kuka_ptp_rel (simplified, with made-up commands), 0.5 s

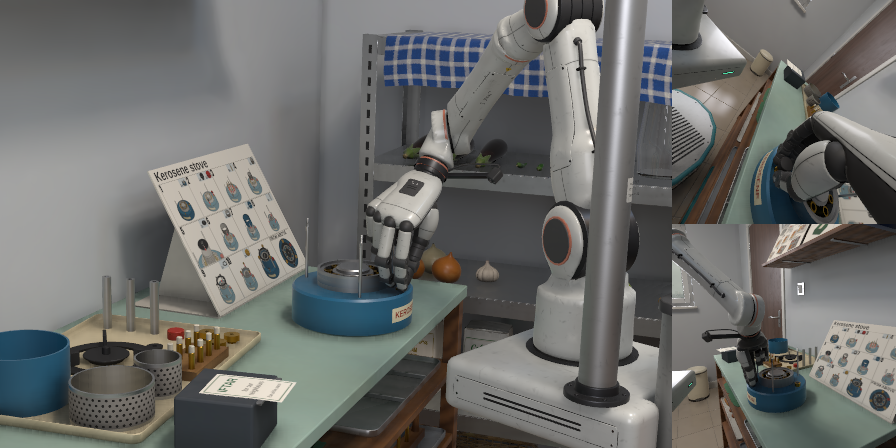R joints 23 12 118 13 85 -168, 463 -38 91, 12 4 -99, -16 99 2, 6, tips 20 54 176, 34 82 177, 9 81 177, -15 60 82, -31 59 74. Torso joints 457. Base. Camera -789 1433 607, 68 -70 -21, -72 -70 2

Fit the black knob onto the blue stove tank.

PTP_REL {A1 0.03, A2 -1.25, A3 -0.54, A4 -1.06, A5 1.82, A6 0.42}
GRIP(0.0)
SET_thumb({thumb_x 0.7, thumb_y -1.9, thumb_z 0.8})
SET_ring({ring_x 0.3, ring_y 1.8, ring_z -1.4})
SET_little({little_x -0.9, little_y 0.9, little_z -1.7})
